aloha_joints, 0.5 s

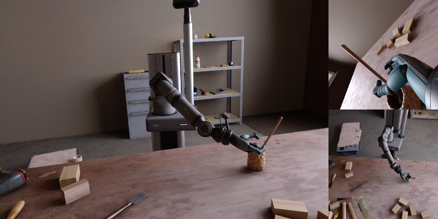R joints 4 73 44 76 -84 -24 133, 567 399 128, -16 99 -1, 90 14 -42, 22, tips 14 15 91, 14 62 92, 6 37 57. Torso joints 520. Camera 1392 94 477, -97 -7 -24, -6 100 -6
[0.069, 1.274, 0.762, 1.328, -1.460, -0.422, 2.316, 0.28, 0.014, 0.015, 0.091, 0.014, 0.062, 0.092, 0.006, 0.037, 0.057, 0.520]

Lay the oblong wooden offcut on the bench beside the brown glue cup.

[0.226, 1.196, 0.694, 1.432, -1.608, -0.551, 2.442, 0.41, 0.013, 0.007, 0.092, 0.013, 0.070, 0.093, 0.006, 0.037, 0.061, 0.520]
